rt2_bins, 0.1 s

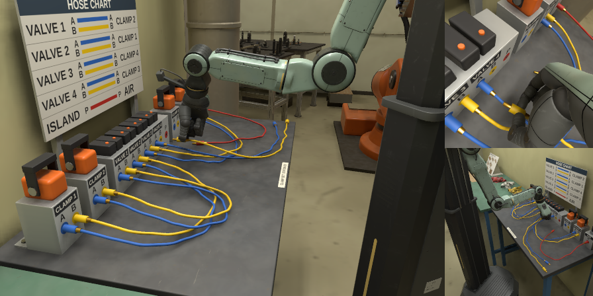R 378 421 61, -26 30 -92, 85 -39 -36, 0, tips 22 42 127, 25 68 130, 8 54 75, -13 51 67. Base. Camera -587 653 462, 86 -32 -39, -35 -94 0

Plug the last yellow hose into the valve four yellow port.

0 137 127 124 131 132 118 255 128 128 128 128 128 128 128 128 128 128 128 128 128 128 128
